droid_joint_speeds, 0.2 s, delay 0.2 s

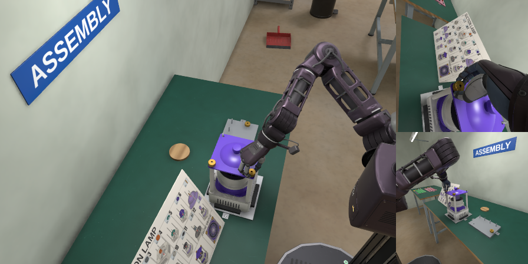R joints 123 37 -113 124 84 -47 49, 431 -10 255, -1 -1 -100, 72 69 -1, 18, tips 11 23 105, 21 54 105, 5 54 105, -8 34 51, -17 34 46. Torso joints 647. Base. Camera 371 609 1124, 24 -62 -74, -95 -32 -3

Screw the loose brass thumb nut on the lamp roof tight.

[0.56, -0.96, -0.45, -0.23, 0.57, -0.66, 2.17, 0.96, 0.000, 0.000, 0.000, 0.000, 0.000, 0.000, 0.000, 0.000, 0.000, 0.000, 0.000, -0.005, 0.000, 0.002, -0.005, 0.000, 0.000, 0.000, 0.00]
